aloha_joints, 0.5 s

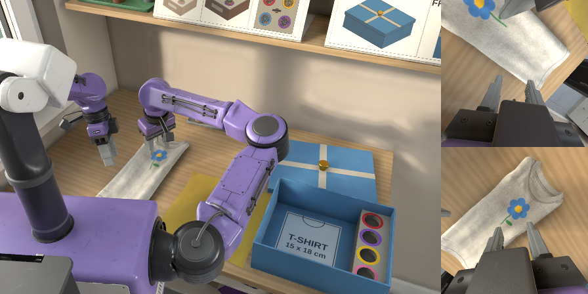R joints 109 32 78 97 -53 -92 49, 534 -70 86, 18 10 -98, 67 -74 5, 45. L joints 150 -8 19 94 31 -72 -46, 474 56 85, -16 -17 -97, -97 -16 19, 45. Torso joints 566. Base. Camera -363 -311 841, 77 4 -64, 7 -100 1
[2.621, -0.134, 0.324, 1.648, 0.538, -1.251, -0.798, 0.48, 1.908, 0.554, 1.359, 1.687, -0.929, -1.604, 0.848, 0.48, 0.566, 0.000, 0.000, 0.000]

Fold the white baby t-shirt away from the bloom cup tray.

[2.540, -0.167, 0.364, 1.531, 0.419, -1.182, -1.096, 0.52, 1.855, 0.659, 1.415, 1.808, -0.861, -1.664, 0.496, 0.51, 0.566, 0.000, 0.000, -0.001]
